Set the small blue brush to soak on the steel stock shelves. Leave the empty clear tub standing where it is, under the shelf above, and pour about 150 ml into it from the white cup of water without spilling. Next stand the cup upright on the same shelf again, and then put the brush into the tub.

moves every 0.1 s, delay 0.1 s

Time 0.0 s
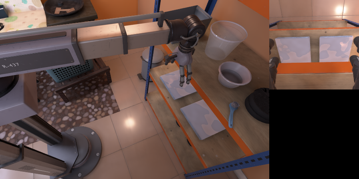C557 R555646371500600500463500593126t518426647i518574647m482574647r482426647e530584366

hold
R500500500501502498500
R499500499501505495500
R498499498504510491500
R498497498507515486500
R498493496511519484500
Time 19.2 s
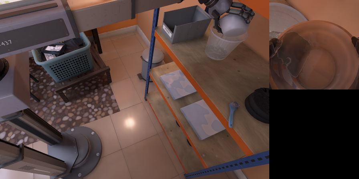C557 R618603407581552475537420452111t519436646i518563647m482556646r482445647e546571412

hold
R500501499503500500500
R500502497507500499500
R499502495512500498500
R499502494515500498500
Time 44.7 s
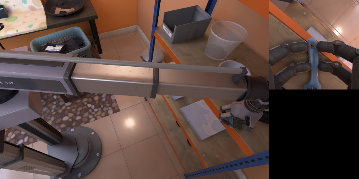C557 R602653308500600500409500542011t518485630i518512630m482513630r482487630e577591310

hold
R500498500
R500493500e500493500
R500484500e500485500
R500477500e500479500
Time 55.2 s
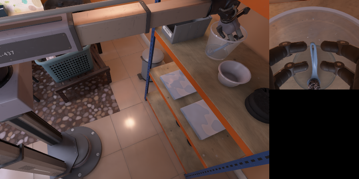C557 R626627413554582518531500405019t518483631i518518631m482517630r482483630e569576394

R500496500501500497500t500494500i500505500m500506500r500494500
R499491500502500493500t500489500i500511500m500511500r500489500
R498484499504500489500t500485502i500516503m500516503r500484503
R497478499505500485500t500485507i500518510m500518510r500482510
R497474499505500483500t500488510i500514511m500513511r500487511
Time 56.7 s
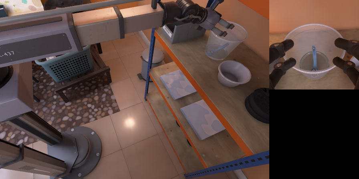C557 R596602403587541529531500405065t519460642i518541642m482541642r482459642e517576377

R460497486500500499500
R471498490501500499500
R483499493
R493500497
hold
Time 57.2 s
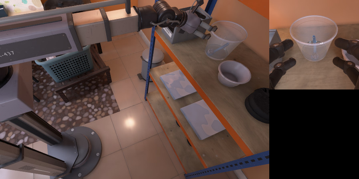C557 R580600398587539529531500405065t519460642i518541642m482541642r482459642e502576372

hold
hold
hold
hold
hold
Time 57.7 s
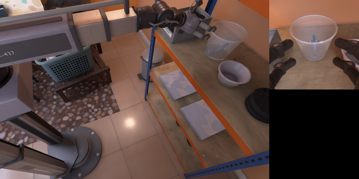C557 R580600398587539529531500405065t519460642i518541642m482541642r482459642e502576372

hold
hold
hold
hold
hold
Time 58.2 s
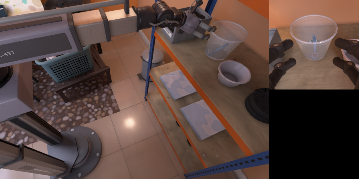C557 R580600398587539529531500405065t519460642i518541642m482541642r482459642e502576372

hold
hold
hold
hold
hold
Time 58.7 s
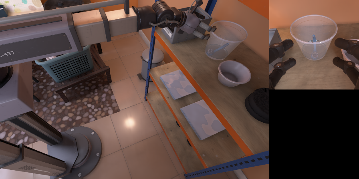C557 R580600398587539529531500405065t519460642i518541642m482541642r482459642e502576372

done
